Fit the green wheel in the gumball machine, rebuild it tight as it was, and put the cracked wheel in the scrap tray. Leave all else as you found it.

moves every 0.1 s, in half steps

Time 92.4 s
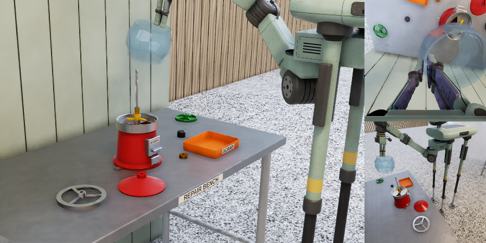C517 R487542688477597511457500410007e577534689

R492612549495508491500
R492614543494506489500
R490614539492506490500
R490616539492506490500
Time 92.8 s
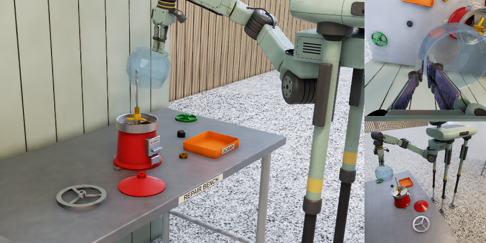C517 R485567698486599509452501412007e576546695

R490616539493506492500
R492614537493506492500
R491614535495506491500
R490614533495504491500
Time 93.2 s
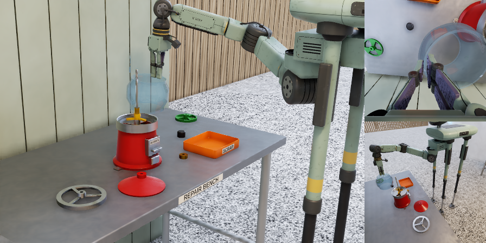C517 R483593707493600504448500415007e574558699

R492612530493504492500
R494604525494504494500
R497588516
R497570510499502498500
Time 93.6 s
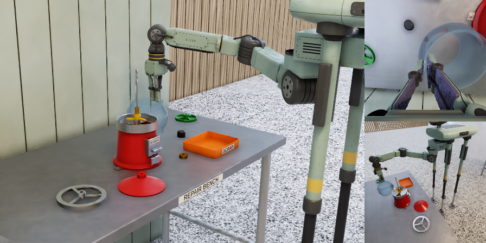C517 R481619713500600501445500416007e571570700

R499550504
R500532500
R502516499
hold
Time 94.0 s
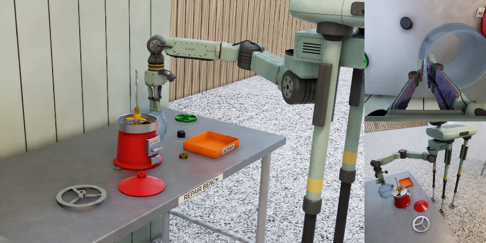C517 R481628714500600500444500417007e570574701

hold
hold
R499502498500500500523
R499498498
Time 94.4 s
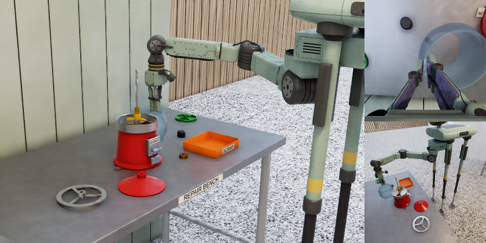C517 R481628714500600500444500417008e570574701

R499482498
R499460498501498502500
R503448484501496504500
R505444466505494507506
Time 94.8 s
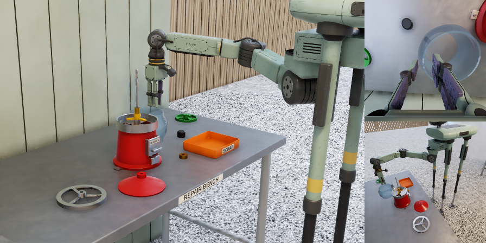C517 R481621712499600500446500416030e571570701

R507440436509490514500
R511444409511486519506
R514448394512484521500
R513454387510482524504
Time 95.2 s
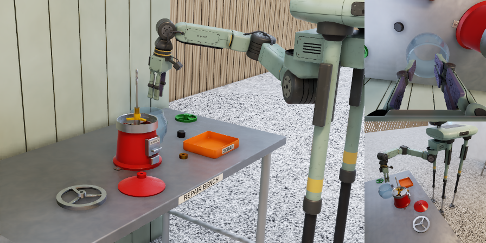C517 R484609695486599508454501411039e581564702

R513458385511482526500
R512460388509482525500e522494503
R508460385507482525500
R506462385507482525500
